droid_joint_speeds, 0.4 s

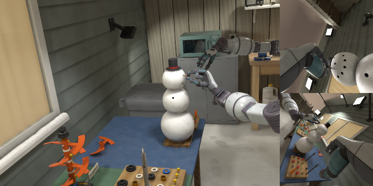R joints 50 67 -30 100 116 -45 -63, 719 -344 356, 46 32 -83, 33 80 49, 78, tips 21 9 153, 30 107 154, 6 107 154. L joints 66 49 -76 112 -83 -64 75, 749 144 428, 93 24 27, 6 64 -77, 4, tips 21 -41 153, 24 -76 155, 8 -55 79. Torso joints 535. Base. Camera 484 1828 914, 31 -90 -32, -95 -30 -10

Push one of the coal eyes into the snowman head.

[0.00, 0.00, 0.00, 0.00, 0.00, 0.00, 0.00, 0.34, 0.000, 0.000, 0.000, 0.000, 0.000, 0.000, 0.000, 0.000, 0.000, 0.06, -0.04, -0.03, -0.10, 0.01, 0.01, 0.06, 1.00, 0.000, 0.000, 0.000, 0.000, 0.000, 0.000, 0.000, 0.000, 0.000, 0.000, 0.000, 0.000, 0.000]
